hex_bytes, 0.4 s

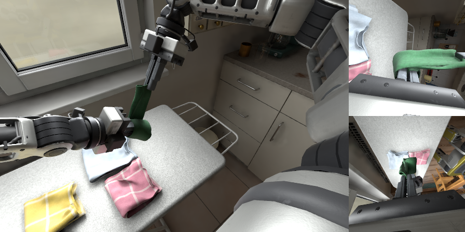R -63 236 374, -38 85 -37, 73 2 -69, 4. L -97 344 320, 61 53 59, 54 -82 19, 4. Base. Head -37 43. Camera 1353, 0 68 73, 100 0 0

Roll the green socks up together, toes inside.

8158EF8348CF80C7F4FEF7FE7FD8027F57F57ABFFD800800800800800
